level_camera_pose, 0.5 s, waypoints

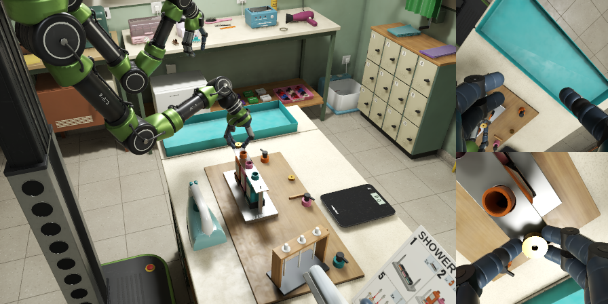R 15 836 1185, -1 100 0, -97 -1 26, 20, tips 0 -18 145, 12 19 147, -12 18 147. L -146 588 1499, 0 100 -1, 58 0 81, 58, tips 0 38 146, 12 -37 147, -12 -37 147. Base. Camera 1006, -2 59 81, 100 3 0
R504709546499600500403499526020t500500500i500500500m500500500 L464647625500600499558500581058t500500500i500500500m500500500 B500500500

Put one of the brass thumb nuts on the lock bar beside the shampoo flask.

R504709546499600500403499526038t500490500i500509500m500509500 L464647625500600500558500581058i500499500m500499500
